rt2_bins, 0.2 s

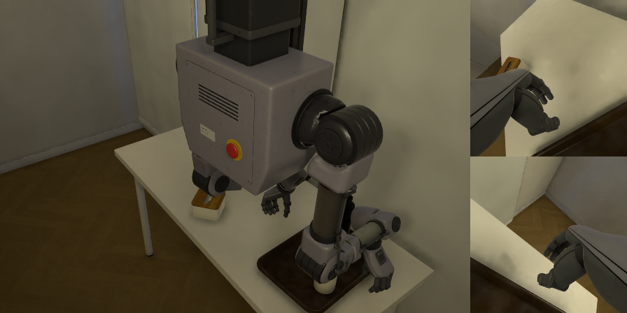R 357 -201 846, 0 23 -97, -1 -97 -23, 35, tips 15 22 124, 23 72 126, 5 72 125, -13 72 122, -34 73 110. L 364 202 846, -1 -23 -97, -2 -97 23, 36, tips 15 -22 124, 23 -73 125, 5 -72 125, -13 -72 122, -34 -73 109. Base. Camera -572 -604 1923, 55 62 -56, 75 -66 0

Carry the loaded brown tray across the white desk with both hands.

0 125 120 135 123 127 128 161 128 128 128 128 128 128 128 128 128 128 128 128 128 128 128 125 136 135 133 127 128 160 128 128 128 128 128 128 128 128 128 128 128 128 128 128 128 128 128 128
